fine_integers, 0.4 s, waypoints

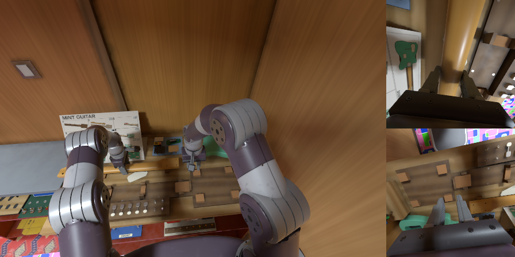R 434 -52 201, 0 0 -100, 0 100 0, 30. L 546 298 74, 0 1 -100, -100 0 0, 48. Base. Camera 26 -7 841, 71 -8 -70, -10 -99 0
43425,-5227,20062,-12,31376,-38,2993,54629,29795,7409,-22160,22178,11,4833,0,0,0

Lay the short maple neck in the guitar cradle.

43416,-5242,20058,-11,31367,-17,2993,45315,26043,7768,-22201,22254,27,3828,-8,-2,1
